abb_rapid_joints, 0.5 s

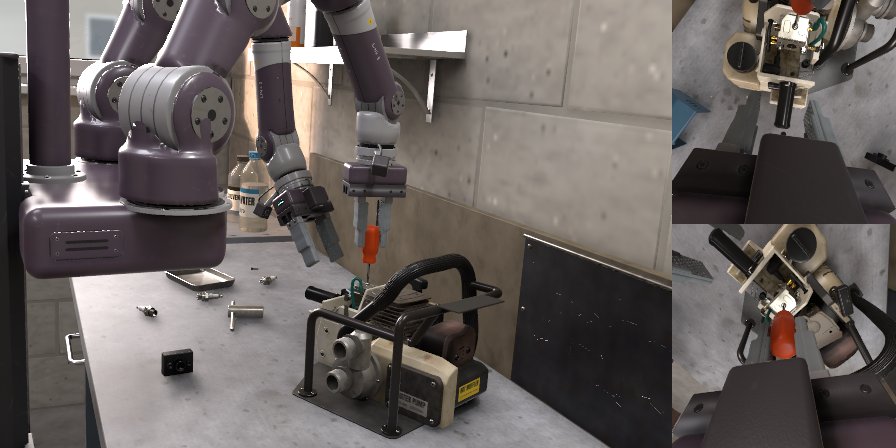R joints -27 30 23 90 0 38 -49, 433 4 1127, 0 0 -100, 97 -24 0, 25. L joints 6 25 38 110 94 34 -168, 396 102 1076, 20 -54 -82, -93 -36 0, 50. Torso joints 915. Base. Camera -163 -1055 1394, 44 88 -20, 90 -44 5
T_ROB_R: MoveAbsJ [-27.4,30.2,22.6,89.5,-0.2,37.9,-48.6], vmax, fine, tool0;
T_ROB_R: g_MoveTo 25.2;
T_ROB_L: MoveAbsJ [6.5,25.0,38.1,110.0,94.3,34.0,-167.8], vmax, fine, tool0;
T_ROB_L: g_MoveTo 49.6;
Set_torso [915.4];
Set_base [0.0,0.0,0.0];

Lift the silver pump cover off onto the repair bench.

T_ROB_R: MoveAbsJ [-27.3,30.4,23.2,89.3,-0.1,37.3,-111.9], vmax, fine, tool0;
T_ROB_R: g_MoveTo 0.0;
T_ROB_L: MoveAbsJ [6.4,25.0,37.9,110.0,94.2,34.0,-167.7], vmax, fine, tool0;
Set_base [-0.1,-0.1,0.0];
